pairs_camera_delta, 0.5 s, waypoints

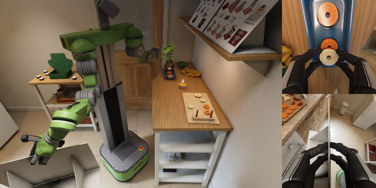R -429 263 619, -65 66 37, -29 -67 68, 0, tips 19 -6 145, 18 8 145, -18 8 145, -18 -6 146. L 334 -300 1768, 5 83 55, -99 -1 12, 34, tips 18 25 146, 18 -25 146, -18 -25 146, -18 25 146. Base. Camera 1662, -5 -83 -55

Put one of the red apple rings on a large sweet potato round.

R: position x=+0 y=-1 z=+0 rotation rx=+0.4 ry=-0.3 rz=-0.5 thumb thumb_x=+0 thumb_y=+14 thumb_z=-7 index index_x=-1 index_y=-23 index_z=-13 middle middle_x=-1 middle_y=-23 middle_z=-13 ring ring_x=-1 ring_y=+17 ring_z=-9 | L: position x=+1 y=+28 z=+1 grip=-15 thumb thumb_x=+0 thumb_y=-2 thumb_z=+0 index index_x=+0 index_y=+3 index_z=+0 middle middle_x=+0 middle_y=+2 middle_z=+0 ring ring_x=+0 ring_y=-2 ring_z=+0 | base forward=+0 left=+0 turn_left=+0.0
